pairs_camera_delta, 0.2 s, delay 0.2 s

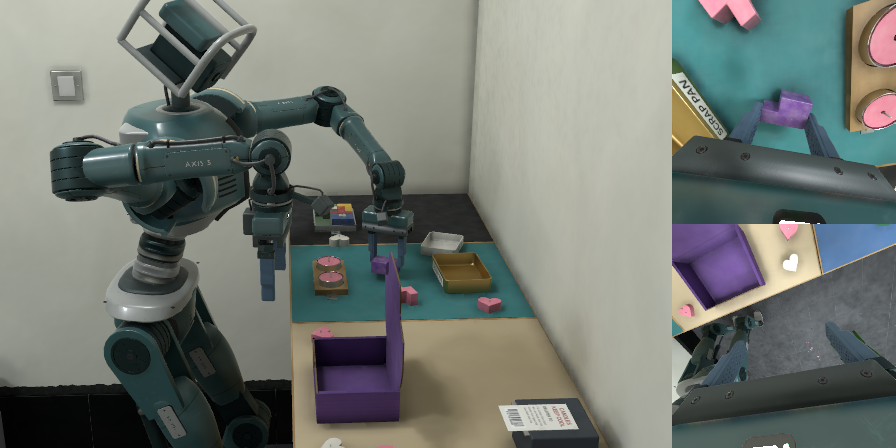R -99 86 1539, 0 93 36, -9 35 -93, 110. L 120 82 2261, 0 93 36, -91 -15 39, 58. Base. Camera 929, 0 -93 -36

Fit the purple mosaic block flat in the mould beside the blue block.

R: position x=+0 y=+0 z=+0 | L: position x=-35 y=-74 z=+47 rotation rx=-0.5 ry=-23.8 rz=-9.2 grip=-10 | base forward=+0 left=+0 turn_left=+0.0
